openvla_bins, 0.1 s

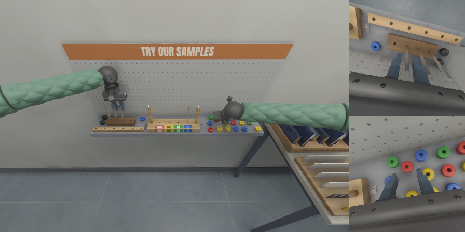R 272 16 858, 0 19 98, 100 0 0, 42. L -311 -42 812, 0 71 70, -100 0 0, 26. Base. Head 0 44. Camera 661, 0 -72 -70

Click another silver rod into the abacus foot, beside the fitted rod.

128 128 128 128 128 128 98 128 128 128 128 128 128 0 128 128 128 128 128
